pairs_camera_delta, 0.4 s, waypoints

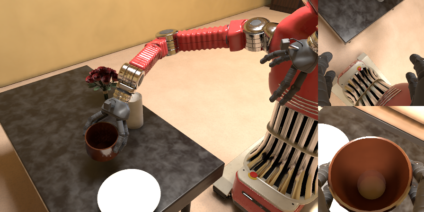R -189 115 871, -41 91 3, -89 -40 23, 104, tips 18 -61 148, 18 59 147, -18 62 147, -18 -62 147. L 346 -79 781, -40 51 77, 4 -82 57, 126, tips 18 74 147, 18 -74 147, -18 -74 147, -18 74 147. Camera 1185, -1 -82 -57

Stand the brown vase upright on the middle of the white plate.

R: position x=+65 y=+57 z=-78 rotation rx=-14.6 ry=+6.7 rz=-0.9 grip=-15 thumb thumb_x=+0 thumb_y=+25 thumb_z=+2 index index_x=+0 index_y=-40 index_z=-2 middle middle_x=+0 middle_y=-46 middle_z=-2 ring ring_x=+0 ring_y=+45 ring_z=-2 | L: position x=+0 y=+0 z=+0 rotation rx=-0.1 ry=-0.1 rz=+0.1
